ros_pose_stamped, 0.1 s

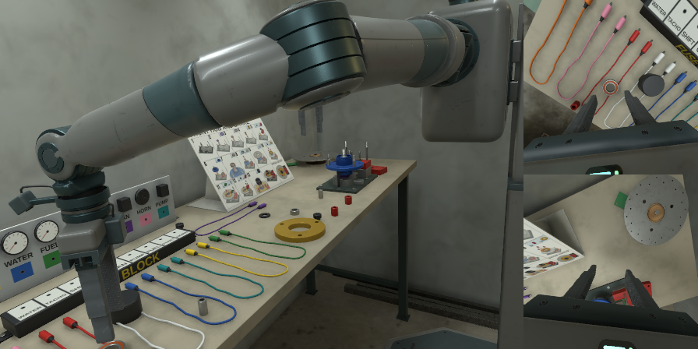R 631 -309 185, 0 0 -100, -50 -86 0, 69. L 428 790 70, 0 0 -100, 71 -71 1, 65. Base. Camera -67 1048 394, 57 -79 -24, -82 -56 -9
right_pose: {position: {x: 0.6310, y: -0.3092, z: 0.1848}, orientation: {x: 0.966, y: -0.260, z: 0.000, w: 0.002}}
right_gripper: {position: 0.0686}
left_pose: {position: {x: 0.4278, y: 0.7900, z: 0.0697}, orientation: {x: 0.924, y: 0.383, z: 0.002, w: 0.002}}
left_gripper: {position: 0.0652}
base: {forward: 0.0000, left: 0.0000, turn_left: 0.000}

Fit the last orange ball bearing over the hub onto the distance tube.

right_pose: {position: {x: 0.6307, y: -0.3096, z: 0.1847}, orientation: {x: 0.966, y: -0.260, z: 0.000, w: 0.002}}
left_pose: {position: {x: 0.4273, y: 0.7917, z: 0.0685}, orientation: {x: 0.924, y: 0.384, z: 0.003, w: 0.000}}
base: {forward: -0.0002, left: -0.0002, turn_left: 0.000}
